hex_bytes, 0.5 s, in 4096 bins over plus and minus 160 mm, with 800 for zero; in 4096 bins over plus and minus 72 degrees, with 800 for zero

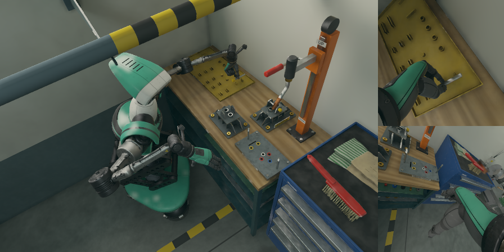R -76 1019 631, 0 100 0, 100 0 -1, 96, tips 15 -12 123, 21 106 124, 4 106 125, -13 107 122, -28 104 102. L 153 1154 1369, 33 86 -39, 44 -51 -74, 0, tips 15 -37 124, 16 -57 125, 6 -44 64, -10 -41 57, -22 -41 52. Base. Camera 1217, -11 76 64, 99 15 0

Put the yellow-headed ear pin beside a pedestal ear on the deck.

800800800800800800000800800800800800800800800800800800800800800800687A284AA800800800FFF8008008008008008008017F27EE7F97DF7E9800800800800800800
